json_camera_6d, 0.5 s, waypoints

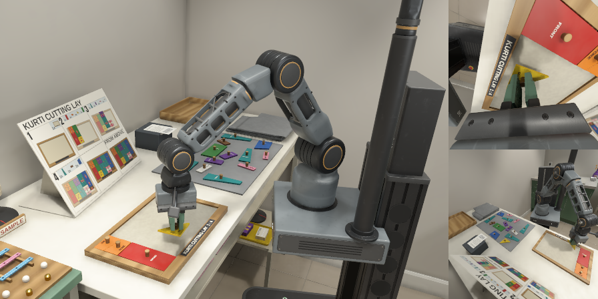R -123 187 1028, -4 92 40, -97 6 -25, 10. Base. Camera 651, 5 -92 -39
{"arm": {"position": [-0.123, 0.187, 1.028], "rotation": [0.254, 0.396, -0.882, -0.966, 0.063, -0.250], "gripper": 0.010}, "base": [0.000, 0.000, 0.000]}

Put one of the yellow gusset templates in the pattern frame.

{"arm": {"position": [-0.129, 0.222, 1.006], "rotation": [0.185, 0.396, -0.900, -0.982, 0.038, -0.185], "gripper": 0.000}, "base": [0.000, 0.000, 0.000]}
